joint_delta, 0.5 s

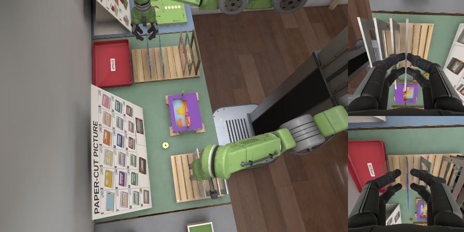R joints 13 26 40 33 138 122 -55, 619 -322 162, 0 0 -100, -100 -1 0, 19, tips 18 -18 146, 18 17 147, -18 17 147, -18 -17 147. L joints 11 -9 46 75 122 146 -69, 475 276 138, 0 0 -100, 100 1 0, 0, tips 18 6 145, 18 -7 146, -18 -7 146, -18 6 146. Torso joints 804. Base. Camera 621 342 941, -9 -34 -94, -99 13 5

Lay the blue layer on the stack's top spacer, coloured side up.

R500499501500500500500501t500500500i500500500m500500500r500500500 L458449518600509497543500t500471481i500542467m500542466r500460468 B500500500
